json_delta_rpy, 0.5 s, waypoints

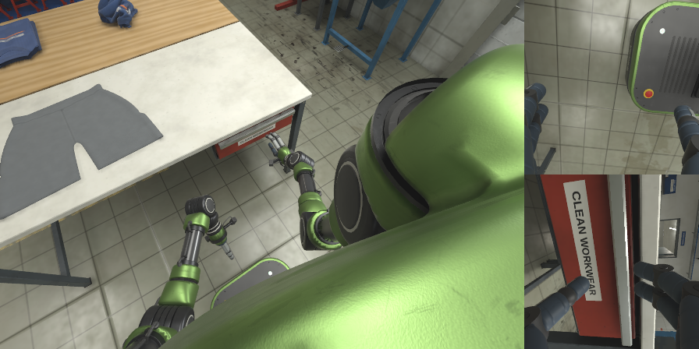R 592 -426 736, 99 -2 -13, 13 0 99, 45, tips 0 -32 146, 12 31 147, -12 31 147. L 340 -14 671, 0 0 -100, -100 0 0, 126, tips 0 75 145, 12 -74 147, -12 -74 147. Base. Head -34 62. Camera 86 -37 1614, 39 -26 -89, -56 -83 0

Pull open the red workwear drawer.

{"right": {"position": {"x": 23.5, "y": 2.4, "z": 2.7}, "rotation": {"roll": 0.0, "pitch": -7.5, "yaw": -0.4}, "thumb": {"thumb_x": 0.0, "thumb_y": -0.5, "thumb_z": 0.3}, "index": {"index_x": 0.0, "index_y": 0.8, "index_z": 0.3}, "middle": {"middle_x": 0.0, "middle_y": 0.8, "middle_z": 0.3}}, "left": {"position": {"x": 0.0, "y": -0.1, "z": -0.1}}, "base": {"forward": -0.2, "left": 0.0, "turn_left": 0.0}}
